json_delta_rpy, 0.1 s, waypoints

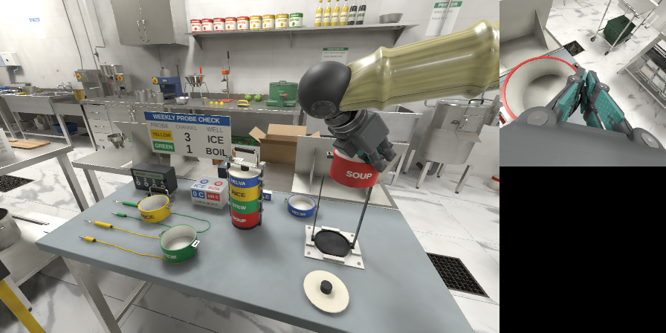R 520 -339 350, 20 -75 -63, -96 -27 2, 5. Head -6 26. Camera 141 -10 530, 89 -9 -44, -10 -99 0

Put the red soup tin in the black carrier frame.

{"arm": {"position": {"x": 25.6, "y": -9.4, "z": -1.4}, "rotation": {"roll": -0.6, "pitch": -0.3, "yaw": 0.0}, "grip": 0.00}, "head": {"pan": 0.7, "tilt": 0.3}}
